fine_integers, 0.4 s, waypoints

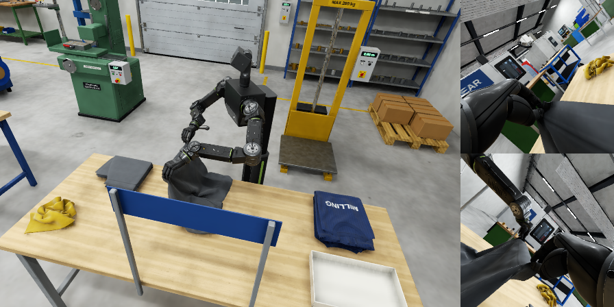R 442 118 271, 43 55 -71, 44 56 70, 0, tips 13 39 102, 17 49 106, 3 47 104, -11 43 102, -23 44 92. L 618 396 273, 47 19 -86, -80 -32 -50, 0, tips 13 -38 102, 17 -49 106, 3 -46 104, -11 -42 102, -23 -44 92. Base. Camera 721 1417 1155, -32 -74 -58, -93 35 7
44201,11847,27149,8871,25483,10462,0,1271,3864,10195,1701,4925,10592,290,4720,10401,-1074,4304,10233,-2313,4413,9179,61782,39586,27335,-22146,15053,-4047,0,1297,-3842,10225,1725,-4860,10565,273,-4593,10401,-1096,-4153,10217,-2318,-4382,9200,0,0,0

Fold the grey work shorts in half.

44366,11691,25932,8779,25605,10358,0,1524,5273,9489,1652,3536,10051,331,4364,10231,-1074,4298,10234,-2306,4410,9179,61949,39526,26065,-22424,15085,-3877,0,1471,-5406,9443,1667,-3548,10028,332,-4302,10252,-1096,-4147,10217,-2317,-4425,9200,-1,1,1
